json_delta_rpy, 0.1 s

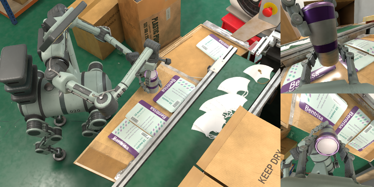R 527 -207 847, -9 5 -100, -45 -89 0, 68. L 534 -219 773, 36 -93 0, -93 -36 0, 63. Camera 488 -1357 2360, -1 57 -82, 99 -11 -9

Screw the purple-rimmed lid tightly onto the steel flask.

{"right": {"position": {"x": 1.0, "y": 0.4, "z": -0.6}, "rotation": {"roll": -0.4, "pitch": -0.1, "yaw": -9.3}, "grip": 0.50}, "left": {"grip": 0.46}}
